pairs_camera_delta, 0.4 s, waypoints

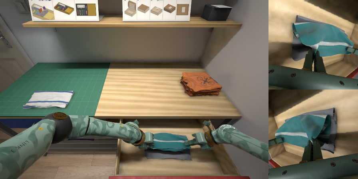R 301 309 645, -56 52 65, 83 38 41, 3. L 96 311 648, 55 55 62, 83 -34 -43, 6. Base. Head 0 43. Camera 1369, 0 -73 -68

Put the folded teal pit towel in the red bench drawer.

R: position x=+2 y=+32 z=+7 rotation rx=-4.0 ry=-3.0 rz=+2.0 grip=+1 | L: position x=-2 y=+35 z=+5 rotation rx=-4.0 ry=+2.2 rz=-3.1 grip=+1 | base forward=+0 left=+0 turn_left=+0.0 | head pan=+0.0 tilt=+0.1
